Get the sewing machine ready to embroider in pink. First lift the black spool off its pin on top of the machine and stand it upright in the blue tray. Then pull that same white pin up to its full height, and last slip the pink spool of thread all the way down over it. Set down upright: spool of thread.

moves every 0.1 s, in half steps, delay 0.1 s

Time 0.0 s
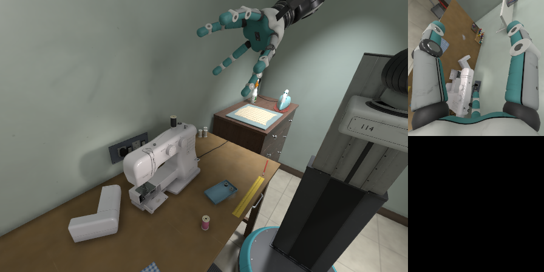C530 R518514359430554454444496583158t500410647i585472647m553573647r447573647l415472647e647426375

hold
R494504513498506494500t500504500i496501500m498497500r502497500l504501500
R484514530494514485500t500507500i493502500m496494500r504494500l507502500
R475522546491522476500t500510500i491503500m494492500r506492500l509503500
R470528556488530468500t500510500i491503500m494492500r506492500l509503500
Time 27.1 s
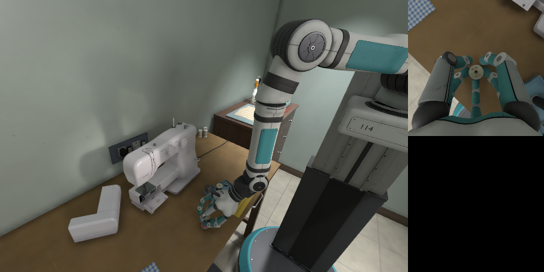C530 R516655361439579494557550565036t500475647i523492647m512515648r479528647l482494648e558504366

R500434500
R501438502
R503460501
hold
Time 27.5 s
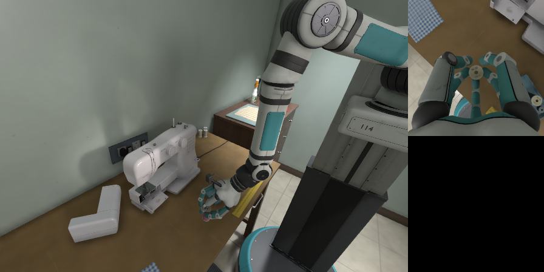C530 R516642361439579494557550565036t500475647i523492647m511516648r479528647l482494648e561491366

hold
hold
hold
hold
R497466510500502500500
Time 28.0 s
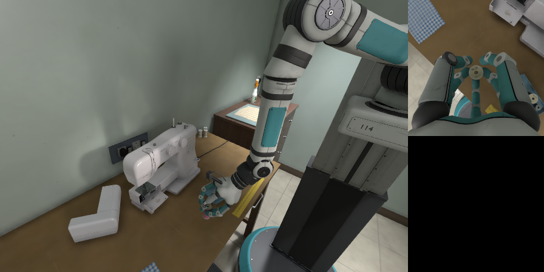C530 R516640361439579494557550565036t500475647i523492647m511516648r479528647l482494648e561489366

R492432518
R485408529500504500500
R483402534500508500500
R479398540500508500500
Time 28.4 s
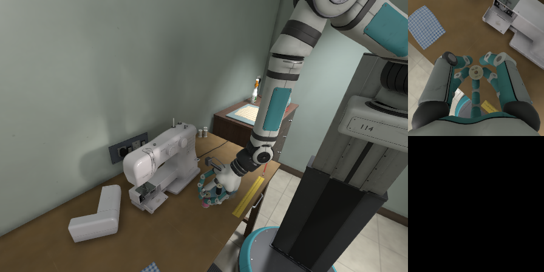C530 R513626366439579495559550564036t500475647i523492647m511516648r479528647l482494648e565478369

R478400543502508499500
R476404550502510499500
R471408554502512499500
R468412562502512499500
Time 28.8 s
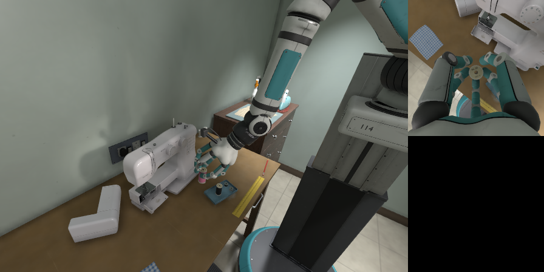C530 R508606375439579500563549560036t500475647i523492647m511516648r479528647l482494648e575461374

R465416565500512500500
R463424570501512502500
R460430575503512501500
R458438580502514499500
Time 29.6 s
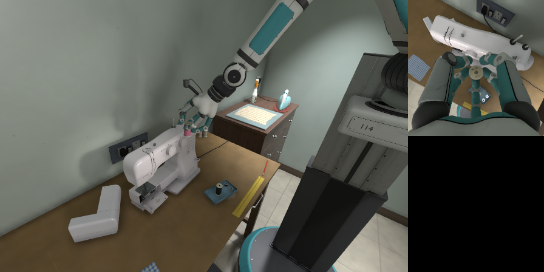C530 R490578408440579513574548548036t500475647i523492647m511516648r479528647l482494648e589448386

R451474596503512501500
R451480596503512501500
R453486595500512500500
R458490587500510500500
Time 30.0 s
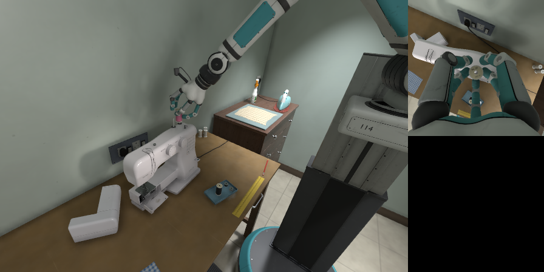C530 R479573428442579518578547541036t500475647i523492647m511516648r479528647l482494648e586452393

R466496573503508501500
R479508546503506501500
R490518523
R497514510
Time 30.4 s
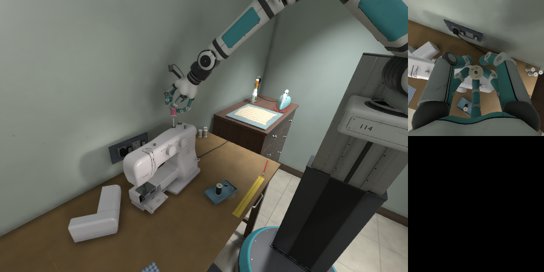C530 R472574441443579522580547537036t500475647i523492647m511516648r479528647l482494648e582458399

hold
hold
hold
R504502499
R504508499
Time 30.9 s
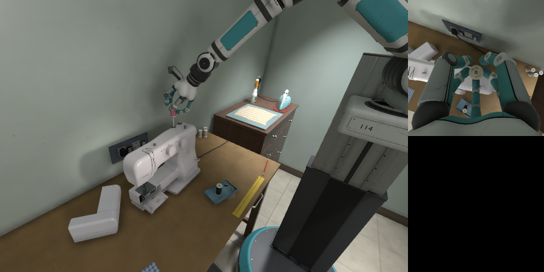C530 R472576442443579522580547537036t500475647i523492647m511516648r479528647l482494648e580460400

R504512499
R502510499
R502510499
R502512499
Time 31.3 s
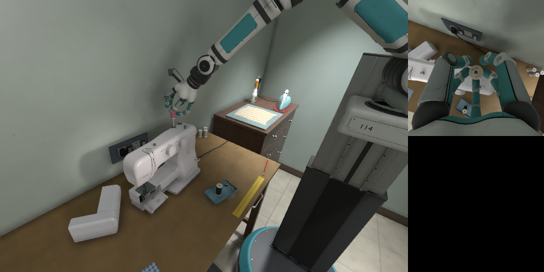C530 R472578442443579522580547537036t500475647i523492647m511516648r479528647l482494648e580461400

R504518499
R504524499
R502530499
R500532500
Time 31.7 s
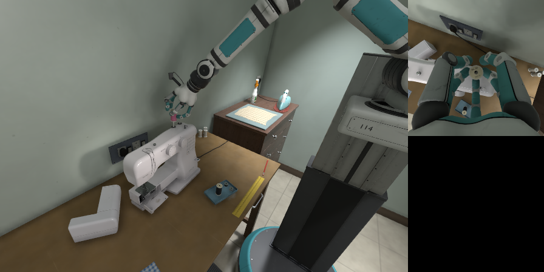C530 R472582442443579522580547537036t500475647i523492647m511516648r479528647l482494648e578464401

R502530499
R504524499
R504514499
hold
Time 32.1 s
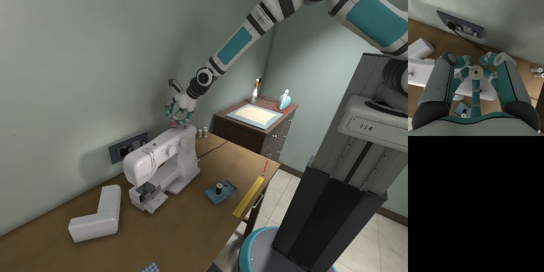C530 R472589442443579522580547537036t500475647i523492647m511516648r479528647l482494648e576467402

hold
Rt500493499i504499499m502503500l496499500
hold
Rt500492500m502503500l496499500
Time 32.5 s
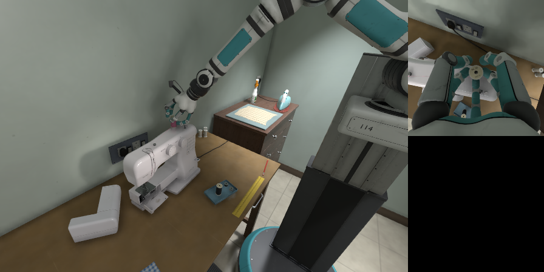C530 R472590442443579522580547537037t500474647i524492646m511516648r479528647l481494648e575468402

Rt500495501i506498501m502503500l496499500
Ri506498501m503503500l496499500
Rm503503500l496499500
Rm503503499l496499499
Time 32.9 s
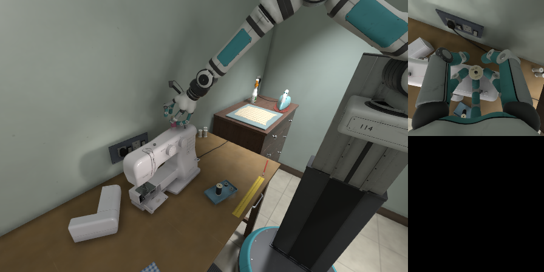C530 R472590442443579522580547537046t500466647i530491646m514520648r479528647l476493648e575468402

Rm503503499l496498499
Rm503503499l496498499
Rm502503499l496498499
Rm502504499l495499500
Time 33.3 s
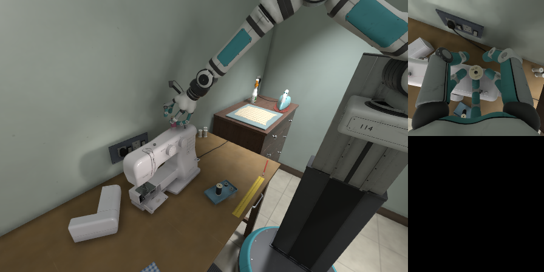C530 R472590442443579522580547537049t500466647i532490647m517523647r479528647l472491647e575468402

Rm503504500l496499500
R502494499
R506478498
R511458496497502499500
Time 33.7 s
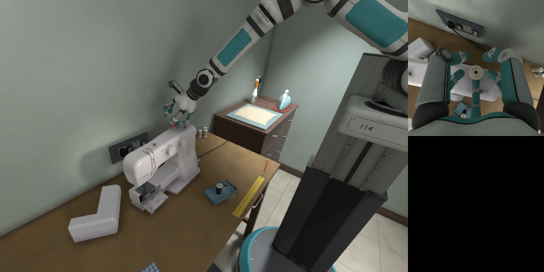C530 R472590442443579522580547537052t500466647i532490647m520527647r479528647l467490647e575468402

R513438495497504499500
R515428494496504500500
R534438487496504500500
R552454480497504497500
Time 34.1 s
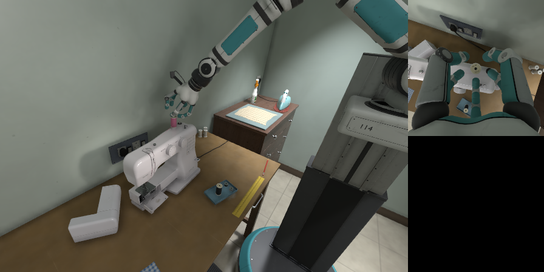C530 R475578441444580522581548535053t500466647i532490647m520528647r479528647l467489647e581460400

R556470479497504499500
R546480480497502499500
R528492489
R509496496
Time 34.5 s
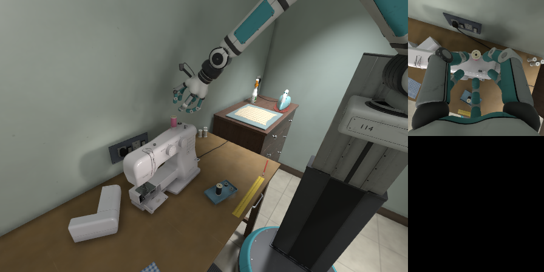C530 R485571437445581521582548532053t500466647i532490647m520528647r479528647l467489647e588451397

hold
hold
hold
hold
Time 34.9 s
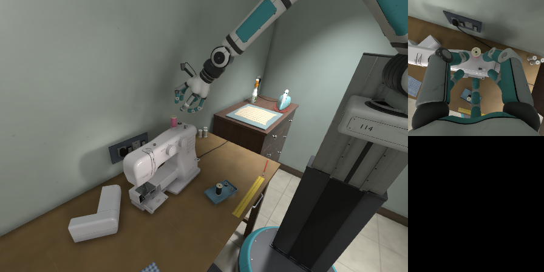C530 R486571437445581521582547531053t500466647i532490647m520528647r479528647l467489647e589450397

hold
hold
hold
hold
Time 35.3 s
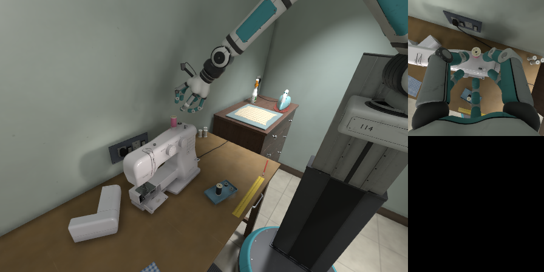C530 R486571437445581521582547531053t500466647i532490647m520528647r479528647l467489647e589450397

hold
hold
hold
hold
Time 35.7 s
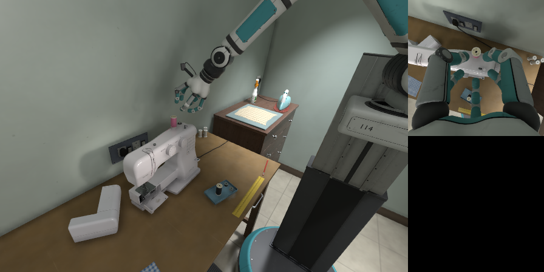C530 R486571437445581521582547531053t500466647i532490647m520528647r479528647l467489647e589450397

done
